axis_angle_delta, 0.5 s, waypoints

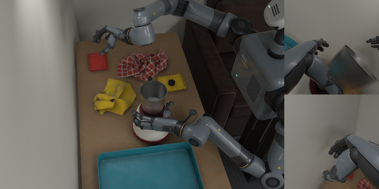R 691 -249 363, 68 -4 -73, 17 -96 20, 48, tips 17 14 123, 26 79 125, 6 79 125, -13 40 66. L 528 -11 203, 13 -98 -15, -99 -13 0, 96, tips 17 34 108, 31 -127 109, 6 -128 110, -20 -128 107. Camera 769 745 1241, -16 -62 -77, -97 24 1

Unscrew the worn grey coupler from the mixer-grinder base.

right position: -0.1 0.0 0.1; rotation: 0.53 -0.30 0.80 0.2; gripper: 4.8; thumb: 0.0 0.0 0.0; index: 0.0 0.0 0.0; middle: 0.0 0.0 0.0; ring: 0.0 0.1 0.1
left position: 0.2 -1.7 -0.2; rotation: -0.75 0.66 0.10 0.5; thumb: 0.0 0.0 -0.1; index: 0.0 0.0 0.0; middle: 0.0 0.0 0.0; ring: 0.0 0.0 -0.1
